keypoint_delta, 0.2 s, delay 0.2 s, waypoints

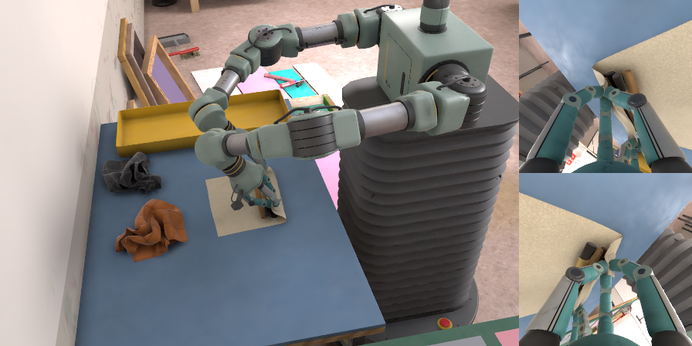R -48 914 1176, 54 84 9, 83 -55 14, 3, tips 0 -3 147, 9 8 147, -11 7 142. L -18 915 1031, 54 84 9, -81 54 -20, 2, tips 0 6 148, 8 -6 148, -9 -6 147. Base. Camera 961, -3 62 78, 100 5 0

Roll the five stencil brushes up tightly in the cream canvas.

R503498501498501499491507498t500497497i496494495m497501501 L502497500499500499492506497t500500496i495504494m504503495 B500500500
